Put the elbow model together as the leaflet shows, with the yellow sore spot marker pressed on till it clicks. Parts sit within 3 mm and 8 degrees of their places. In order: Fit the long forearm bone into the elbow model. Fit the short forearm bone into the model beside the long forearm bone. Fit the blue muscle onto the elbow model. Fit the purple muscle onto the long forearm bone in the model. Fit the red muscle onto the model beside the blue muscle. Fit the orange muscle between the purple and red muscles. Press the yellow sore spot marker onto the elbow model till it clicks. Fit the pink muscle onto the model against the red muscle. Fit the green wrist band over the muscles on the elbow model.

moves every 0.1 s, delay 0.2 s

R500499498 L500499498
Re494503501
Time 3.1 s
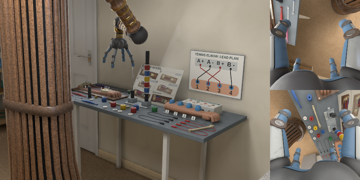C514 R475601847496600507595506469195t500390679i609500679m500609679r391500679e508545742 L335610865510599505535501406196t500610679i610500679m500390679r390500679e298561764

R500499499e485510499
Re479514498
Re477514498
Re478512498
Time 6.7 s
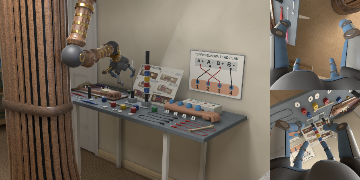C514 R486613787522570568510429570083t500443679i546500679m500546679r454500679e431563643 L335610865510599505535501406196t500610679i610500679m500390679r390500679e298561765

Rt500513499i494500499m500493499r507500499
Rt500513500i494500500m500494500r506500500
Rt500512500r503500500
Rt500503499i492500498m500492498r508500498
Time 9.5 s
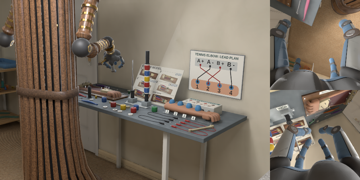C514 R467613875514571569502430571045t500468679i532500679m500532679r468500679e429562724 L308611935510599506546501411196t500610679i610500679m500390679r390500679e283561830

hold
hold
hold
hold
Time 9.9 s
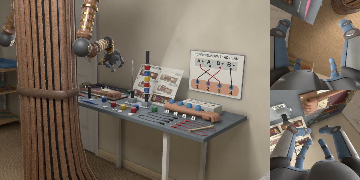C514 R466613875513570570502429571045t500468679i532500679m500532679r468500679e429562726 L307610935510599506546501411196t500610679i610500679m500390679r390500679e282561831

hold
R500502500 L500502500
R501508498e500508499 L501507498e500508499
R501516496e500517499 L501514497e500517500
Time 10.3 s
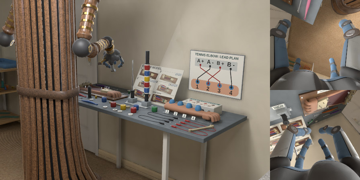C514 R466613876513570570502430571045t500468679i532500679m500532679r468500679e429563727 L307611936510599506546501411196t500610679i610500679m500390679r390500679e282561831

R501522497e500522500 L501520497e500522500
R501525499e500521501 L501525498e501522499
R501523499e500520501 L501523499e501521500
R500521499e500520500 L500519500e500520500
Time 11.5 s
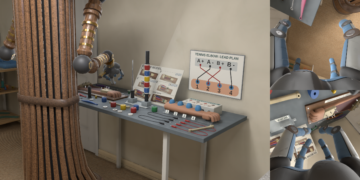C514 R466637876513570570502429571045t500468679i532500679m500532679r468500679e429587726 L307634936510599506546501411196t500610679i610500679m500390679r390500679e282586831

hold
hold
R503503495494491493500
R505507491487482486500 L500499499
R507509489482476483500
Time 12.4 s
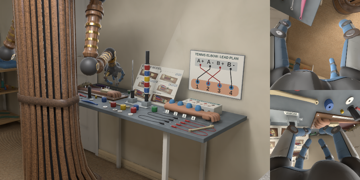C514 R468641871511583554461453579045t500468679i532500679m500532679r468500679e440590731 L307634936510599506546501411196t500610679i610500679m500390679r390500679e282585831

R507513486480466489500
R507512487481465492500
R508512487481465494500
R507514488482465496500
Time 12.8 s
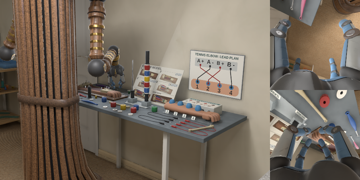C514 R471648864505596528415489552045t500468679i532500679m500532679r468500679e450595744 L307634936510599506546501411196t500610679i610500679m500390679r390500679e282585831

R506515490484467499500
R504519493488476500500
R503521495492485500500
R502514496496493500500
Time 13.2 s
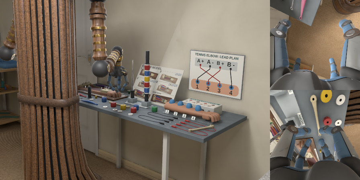C514 R474654859500600505400500505045t500468679i532500679m500532679r468500679e453597754 L307634936510599506546501411196t500610679i610500679m500390679r390500679e282585831

hold
hold
hold
R500517498
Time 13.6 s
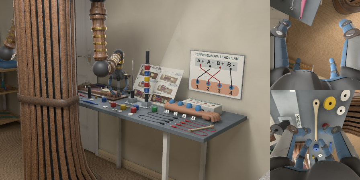C514 R474659858500600500400500495045t500468679i532500679m500532679r468500679e453597756 L307634936510599506546501411196t500610679i610500679m500390679r390500679e282585831

R499533496
R499538496
R500535497
R500527498
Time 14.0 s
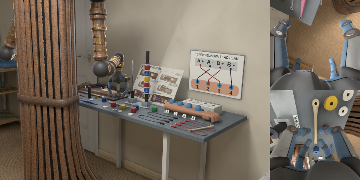C514 R474669857500600499400500495045t500468679i532500679m500532679r468500679e453597755 L307634936510599506546501411196t500610679i610500679m500390679r390500679e282585831

R500518499
R500509499
hold
hold
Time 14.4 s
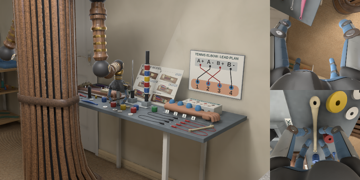C514 R474679857500600500400500495044t500468679i532500679m500532679r468500679e453597755 L307634936510599506546501411196t500610679i610500679m500390679r390500679e282585831

Rt500505500i495500500m500495500r505500500
hold
Rt500505500i495500500m500495500r505500500
R501502498t500505500i495500500m500495500r505500500
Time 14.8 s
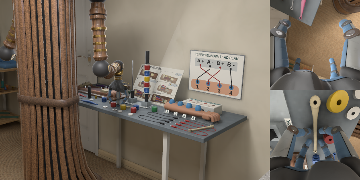C514 R474679857500600500400500495040t500471679i530500679m500530679r470500679e453597755 L307634936510599506546501411196t500610679i610500679m500390679r390500679e282585831

Rt500505500i495500500m500495500r505500500
Rt500505500i495500500m500495500r505500500
Rt500505500i495500500m500495500r505500500
Rt500505500i495500500m500495500r505500500
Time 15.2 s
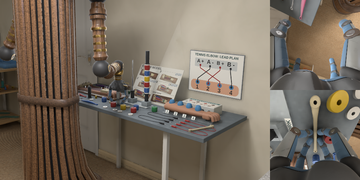C514 R474679857500600500400500495026t500478679i523500679m500523679r477500679e453597755 L307634936510599506546501411196t500610679i610500679m500390679r390500679e282585831

Rt500505500i495500500m500495500r505500500
Rt500501499i498500499m500498499r502500499
Rt500504497i494500496m500494496r506500496
Rt500507496i490500494m500490494r510500494
Rt500508496i489500494m499489494r511501494
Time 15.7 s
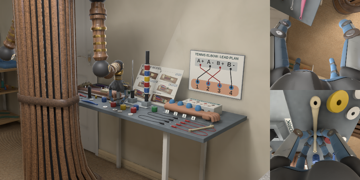C514 R474679857500600500400500495020t500481679i520500680m500520679r480500679e453597755 L307634936510599506546501411196t500610679i610500679m500390679r390500679e282585831

Ri490498494r509501495
Rt500506497i490497495r508502496
hold
hold
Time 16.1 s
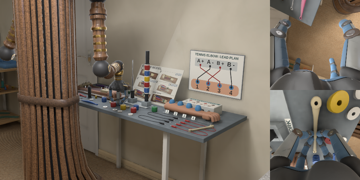C514 R474680857500600500400500495016t500482678i518502677m501518677r483499677e453597755 L307634936510599506546501411196t500610679i610500679m500390679r390500679e282585831

R500489499
R499475501501502500500i492496496r507503496
R496463508504510499500
R492458515508519499500
R488462524513528500500t500507496i492495496m497492496r507504496
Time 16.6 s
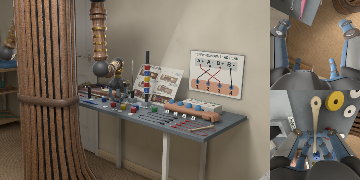C514 R473670859501600503400501502016t500482678i518501677m501518677r483499677e453597754 L307634936510599506546501411196t500610679i610500679m500390679r390500679e282585831

R486469531517534502500
R484475534520537506500
R484480535521537509500
R484484536521535512500
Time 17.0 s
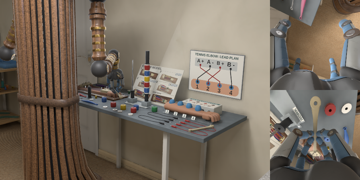C514 R468657871505597522409495542015t500482678i518501677m501518677r483499677e451597753 L307634936510599506546501411196t500610679i610500679m500390679r390500679e282585831

R484485536522534515500
R484486537522533518500i492494496m496492496r507504497
R484486538521531521500
R484485540518530524500
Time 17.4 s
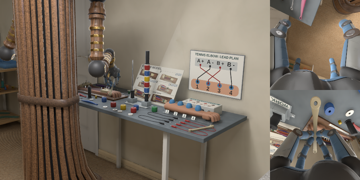C514 R461648891507585552453457577015t500482678i518501677m501518677r483499677e446596751 L307634936510599506546501411196t500610679i610500679m500390679r390500679e282585831

R484484542514530527500
R483486544508530529500
R482487545503530529500i492493495r507505496
R480491542497528528500
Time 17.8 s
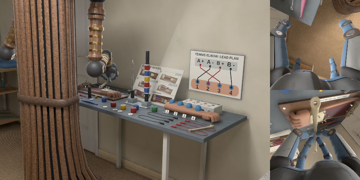C514 R453642910504575566513434574016t500482678i518501677m501518677r483499677e443598760 L307634936510599506546501411196t500610679i610500679m500390679r390500679e282585831

R478496537490527526500
R476502530483525521500
R475507524478524517500
R472511520476525514500
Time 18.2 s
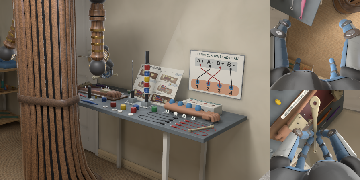C514 R444641927500584555564458564016t500482678i518500677m501518677r483499677e446599786 L307634936510599506546501411196t500610679i610500679m500390679r390500679e282585831

R469514520476527512500
R468516518478527509500i492493496m495492496
R470517515481526505500
R473518513483524503500
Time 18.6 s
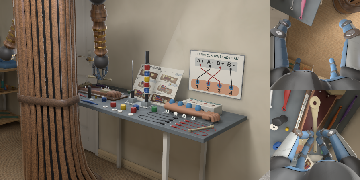C514 R431648936499597523591492540016t500482678i518500677m501518677r483499677e447591817 L307634936510599506546501411196t500610679i610500679m500390679r390500679e282585831

R477521511486521501500
R482525507491516500500
R490519503496510500500
R497507500
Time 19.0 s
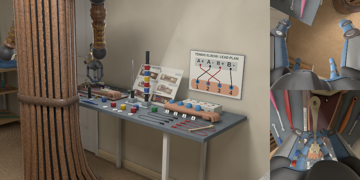C514 R421657941501600502599499512016t500482678i518500677m501518677r483499677e442582835 L307634936510599506546501411196t500610679i610500679m500390679r390500679e282585831

hold
Rt501508496m494492496r506506497
hold
hold
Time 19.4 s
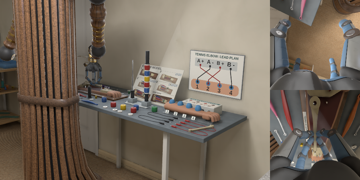C514 R419661941500600500600500506016t500482678i518500677m501518677r483499677e440578839 L307634936510599506546501411196t500610679i610500679m500390679r390500679e282585831

R499502499
R497505498500499500500
R497507498
R499509499
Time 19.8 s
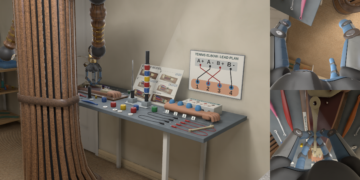C514 R419662941500600500600500507016t500482678i518501677m501518678r483500678e440578839 L307634936510599506546501411196t500610679i610500679m500390679r390500679e282585831

R501510499
R501511498
R501510498
R501509498
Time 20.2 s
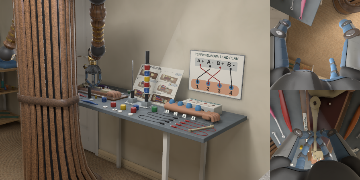C514 R418666941501600500600499507016t500482678i518501677m501518678r483500678e439578840 L307634936510599506546501411196t500610679i610500679m500390679r390500679e282585831

R500505499
Rt501508495m493492495r507506496
hold
hold
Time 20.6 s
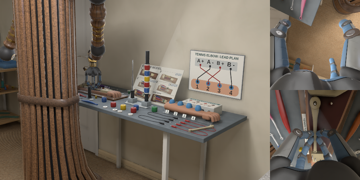C514 R418669941500600500600500507016t500482678i518501677m501518677r483500677e439577841 L307634936510599506546501411196t500610679i610500679m500390679r390500679e282585831

Rt500504498i496497498m496496498r503503498
Rt500500501i500500501m500500501r500500501
Rt500499500i501500500m500501500r499500500
Rt500498500i502499500m500501500r498500500
Rt500498500i502499500m499502500r497501500
R501500499t500497500i503499500m499503500r497501500
Rt500489501i511498501m498511501r489501501
Rt500485501i515498501m498515501r489500501
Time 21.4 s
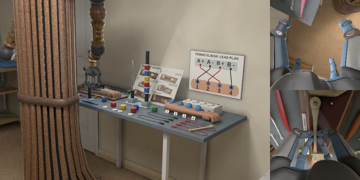C514 R418670941500600500600500507020t500480678i520502678m502520678r480499678e439577841 L307634936510599506546501411196t500610679i610500679m500390679r390500679e282585831

Rt500484501i511499501m499510501r491500501
Rt500488501i505500501m500504501r495500501
Ri502500501r496500501
Rt500499500i499500500m500499500r500501500
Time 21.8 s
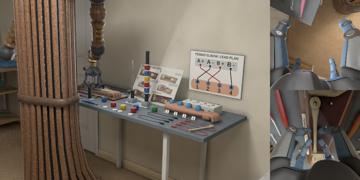C514 R418669941500600500600500507048t500464678i532500678m500532678r470500678e439577841 L307634936510599506546501411196t500610679i610500679m500390679r390500679e282585831

Rt500511496i487500494m500487494r513500494
Rt500522491i472500485m500472485r528500485
Rt500525488i469500482m500469481r531500481
Rt500515492i481500488m500481488r520500488
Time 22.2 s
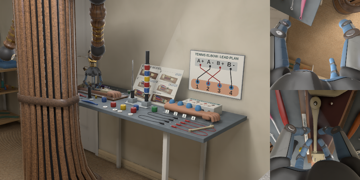C514 R418670941500600500600500507027t500472675i520500673m500519673r482500673e439577841 L307634936510599506546501411196t500610679i610500679m500390679r390500679e282585831

R500491498t500486509i516499508m499516508r482504508
R500479497t500481511i520499509m499520509r477505510
R506471492501498500500t500484509i523499510m499523509r474506510
R514470482503495501500t500496502i507500503m500507503r492502503
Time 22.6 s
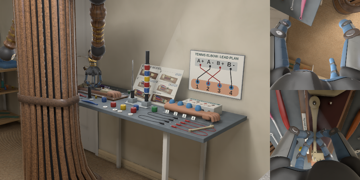C514 R418666941500600501600500507036t500471678i527500677m500527677r474499677e439578839 L307634936510599506546501411196t500610679i610500679m500390679r390500679e282585831

R520472474505493501500t500502499i498500499m500499499r501500499
R526477467508491500500m500496498r505499498
R530482461510490500500m500497499
R533487457510489499500
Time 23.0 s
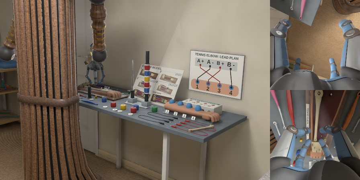C514 R426653931499600509598499517046t500468679i533500679m500534679r466500679e444589822 L307634936510599506546501411196t500610679i610500679m500390679r390500679e282585831

R535491457510489498500m500499500
R535494456511490497500
R536495456511490496500
R536497456511490494500
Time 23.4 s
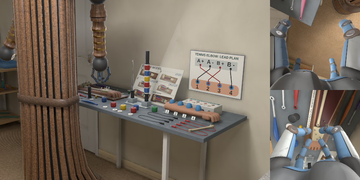C514 R440649913499597526594493532045t500468679i533500679m500532679r468500679e447598792 L307634936510599506546501411196t500610679i610500679m500390679r390500679e282585831

R537498456511491493500
R537499456511492492500
R537499456511493491500
R537500456510494490500
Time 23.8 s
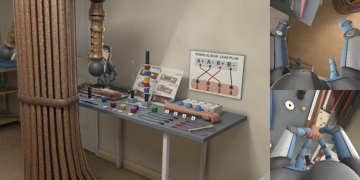C514 R453647897502592540588479542045t500468679i533500679m500532679r468500679e444599769 L307634936510599506546501411196t500610679i610500679m500390679r390500679e282585831

R536501457509495489500e497485440
R536502458508496488500
R537502458508497487500
R538502458506498486500
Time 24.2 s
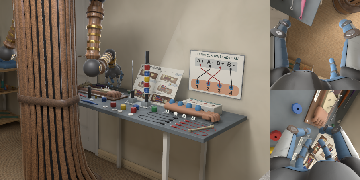C514 R471647876513583554578458546045t500468679i533500679m500532679r468500679e441592736 L307634936510599506546501411196t500610679i610500679m500390679r390500679e282585831

R537502459504499485500
R537502460501500485500
R537503460498501486500
R537503460495501487500e497487479
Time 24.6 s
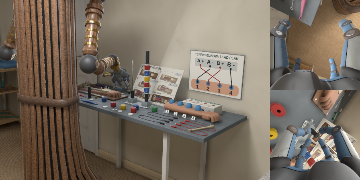C514 R488647858529576559566440545045t500468679i533500679m500532679r468500679e438583717 L307634936510599506546501411196t500610679i610500679m500390679r390500679e282585831

R538504461492502487500e498489484
R538503462491502488500e497491488
R538503462491502489500e496493491
R538504462490503490500e498495493
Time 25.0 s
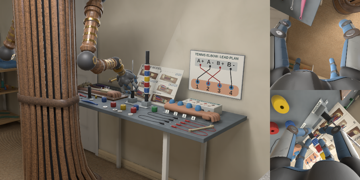C514 R504649840544575550554433551045t500468679i533500679m500532679r468500679e437577709 L307634936510599506546501411196t500610679i610500679m500390679r390500679e282585831

R538504462489503490500e500496495
R538504462488503491500e502497496
R539504462488502492500
R539504463488502493500
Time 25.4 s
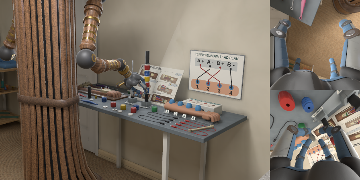C514 R519650825555574538547435559045t500468679i533500679m500532679r468500679e437575706 L307634936510599506546501411196t500610679i610500679m500390679r390500679e282585831

R539504463488502495500
R539504463488502497500
R539503463487501500500e523497496
R539503462487500503500e530495494
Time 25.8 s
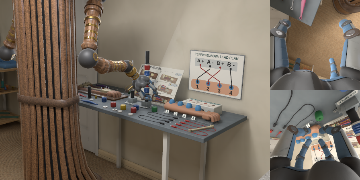C514 R538652805562575521543445571045t500468679i533500679m500532679r468500679e442574704 L307634936510599506546501411196t500610679i610500679m500390679r390500679e282585831

R539503462488500505500e532495495
R540503462489499507500
R540502462490498509500
R539502462490498510500
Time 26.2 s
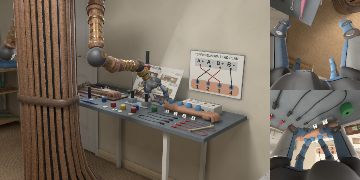C514 R555654788556583507546462580045t500468679i533500679m500532679r468500679e456571701 L307634936510599506546501411196t500610679i610500679m500390679r390500679e282585832

R539501462491497510500e544481493
R539501461493496511500e546475491
R540500461494495512500e545474493
R540500461496494512500e535485501
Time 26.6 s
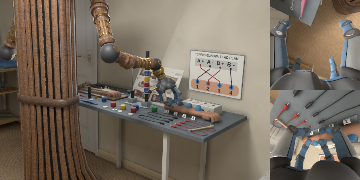C514 R572656770541591498547481586045t500468679i533500679m500532679r468500679e475563697 L307634936510599506546501411196t500610679i610500679m500390679r390500679e282585831

R539500461497494513500e532488505
R538500461497493513500e532492510
R539499461498493513500e532495515
R536502462500493513500e533496519
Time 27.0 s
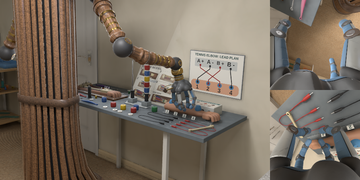C514 R587656754524597496541493591045t500468679i533500679m500532679r468500679e487558698 L308634936510599506546501411196t500610679i610500679m500390679r390500679e282585831

R534503464501492513500e539488519
R528504469501493510500
R522505476500495506500
R512504485500497503500
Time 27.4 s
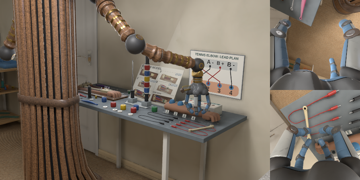C514 R603658737502600500530499595045t500468679i533500679m500532679r468500679e507552707 L308634936510599506546501411196t500610679i610500679m500390679r390500679e282585832

R503501494
hold
hold
R499499499
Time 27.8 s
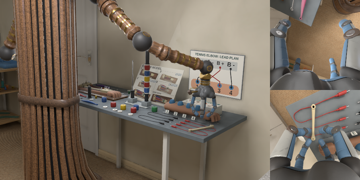C514 R606659733499600500528500596045t500468679i532500679m500532679r468500679e512551710 L308634936510599506546501411196t500610679i610500679m500390679r390500679e282585832

hold
hold
hold
hold
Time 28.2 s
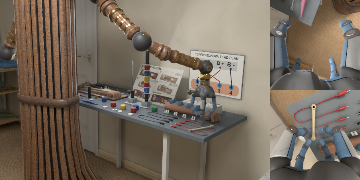C514 R606659733500600500528500596045t500468679i532500679m500532679r468500679e512551710 L308634936510599506546501411196t500610679i610500679m500390679r390500679e282585831

R500515498500501500500
R502531496500502500500
R503537497500502499500
R502535498
R500528499
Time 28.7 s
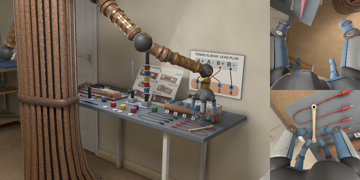C514 R607669732499600500530500596045t500468679i532500679m500532679r468500679e515554717 L307634936510599506546501411196t500610679i610500679m500390679r390500679e282585831

R499518500
R499508499
hold
hold
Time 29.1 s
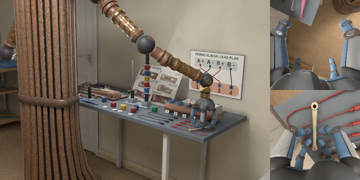C514 R608680732500600500530500595044t500468679i532500679m500532679r468500679e518557723 L308634936510599506546501411196t500610679i610500679m500390679r390500679e282585831

hold
Rt500502500i498500500m500497500r503500500
Rt500505500i495500500m500495500r505500500
hold
Rt500505500i495500500m500495500r505500500
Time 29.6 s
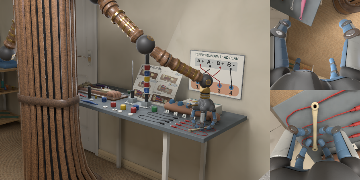C514 R608680732500600500530500595041t500469679i531500679m500531679r469500679e518557723 L308634936510599506546501411196t500610679i610500679m500390679r390500679e282585832

Rt500505500i495500500m500495500r505500500
Ri495500500m500495500r505500500
Rt500505500i495500500m500495500r505500500
Rt500505500i495500500m500495500r505500500
